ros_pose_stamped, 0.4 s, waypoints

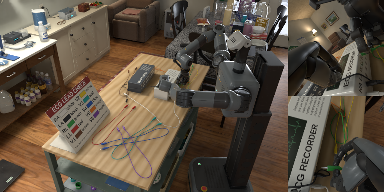R 351 -304 101, 46 27 -84, -57 -64 -52, 0, tips 17 34 108, 25 54 109, 6 45 64, -14 43 56. L 445 -276 123, -2 -52 -85, 1 85 -52, 0, tips 16 -42 122, 24 -53 125, 6 -51 124, -13 -52 121. Base. Camera 564 1322 1129, 2 -82 -57, -100 -2 0
right_pose: {position: {x: 0.3507, y: -0.3042, z: 0.1006}, orientation: {x: -0.889, y: 0.364, z: -0.167, w: 0.223}}
right_gripper: {position: 0.0000}
right_thumb: {thumb_x: 0.0166, thumb_y: 0.0338, thumb_z: 0.1076}
right_index: {index_x: 0.0246, index_y: 0.0542, index_z: 0.1091}
right_middle: {middle_x: 0.0056, middle_y: 0.0452, middle_z: 0.0635}
right_ring: {ring_x: -0.0135, ring_y: 0.0426, ring_z: 0.0565}
left_pose: {position: {x: 0.4451, y: -0.2764, z: 0.1235}, orientation: {x: -0.009, y: -0.963, z: 0.270, w: 0.007}}
left_gripper: {position: 0.0000}
left_thumb: {thumb_x: 0.0160, thumb_y: -0.0423, thumb_z: 0.1217}
left_index: {index_x: 0.0240, index_y: -0.0528, index_z: 0.1250}
left_middle: {middle_x: 0.0056, middle_y: -0.0510, middle_z: 0.1244}
left_ring: {ring_x: -0.0130, ring_y: -0.0515, ring_z: 0.1210}
base: {forward: 0.0000, left: 0.0000, turn_left: 0.000}

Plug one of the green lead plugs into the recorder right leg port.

right_pose: {position: {x: 0.3522, y: -0.3044, z: 0.0719}, orientation: {x: -0.883, y: 0.382, z: -0.153, w: 0.227}}
right_thumb: {thumb_x: 0.0195, thumb_y: 0.0415, thumb_z: 0.1041}
right_index: {index_x: 0.0236, index_y: 0.0463, index_z: 0.1041}
right_middle: {middle_x: 0.0056, middle_y: 0.0452, middle_z: 0.0636}
right_ring: {ring_x: -0.0136, ring_y: 0.0426, ring_z: 0.0566}
left_pose: {position: {x: 0.4441, y: -0.2754, z: 0.1080}, orientation: {x: -0.012, y: -0.964, z: 0.266, w: 0.013}}
left_thumb: {thumb_x: 0.0161, thumb_y: -0.0419, thumb_z: 0.1217}
left_index: {index_x: 0.0240, index_y: -0.0507, index_z: 0.1243}
left_middle: {middle_x: 0.0056, middle_y: -0.0502, middle_z: 0.1239}
left_ring: {ring_x: -0.0126, ring_y: -0.0516, ring_z: 0.1210}
